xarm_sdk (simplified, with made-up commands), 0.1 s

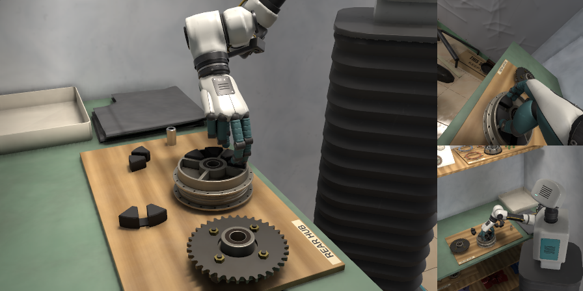R 427 -311 94, 0 0 -100, 80 60 0, 51, tips 15 16 125, 24 82 126, 6 81 125, -10 40 66, -21 39 59. Base. Camera 1164 -125 471, -86 -25 -44, -28 96 0
arm.set_servo_cartesian([427.2, -311.1, 94.1, -179.9, -0.1, 126.7])
arm.set_gripper_position(451)
arm.move_thumb(15.0, 15.7, 124.6)
arm.move_index(24.0, 82.0, 125.7)
arm.move_middle(6.3, 81.1, 125.1)
arm.move_ring(-9.8, 39.9, 66.0)
arm.move_little(-21.1, 38.8, 59.3)
base.move(0.0, 0.0, 0.0)

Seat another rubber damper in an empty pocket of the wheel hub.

arm.set_servo_cartesian([455.5, -332.3, 117.9, -180.4, 0.3, 121.0])
arm.set_gripper_position(495)
arm.move_thumb(14.4, 12.4, 124.4)
arm.move_index(24.0, 83.9, 125.4)
arm.move_middle(6.3, 80.6, 125.1)
arm.move_ring(-9.9, 40.1, 65.5)
arm.move_little(-20.8, 38.8, 58.4)
base.move(0.1, 0.0, 0.0)
